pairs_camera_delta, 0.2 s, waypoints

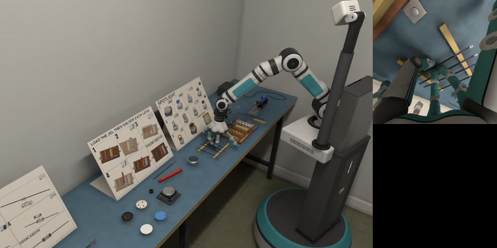R 166 112 1857, -10 90 43, -58 30 -76, 11, tips 0 -14 146, 116 -38 125, 9 12 146, -6 9 147, -109 -35 131. Base. Camera 1105, 1 -84 -53

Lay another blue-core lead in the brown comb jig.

position x=+0 y=+0 z=+0 grip=-3 thumb thumb_x=+0 thumb_y=+2 thumb_z=+0 index index_x=+0 index_y=+0 index_z=+0 middle middle_x=-1 middle_y=+0 middle_z=+0 ring ring_x=+0 ring_y=+0 ring_z=+0 little little_x=-1 little_y=+0 little_z=-1 | base forward=+0 left=+0 turn_left=+0.0
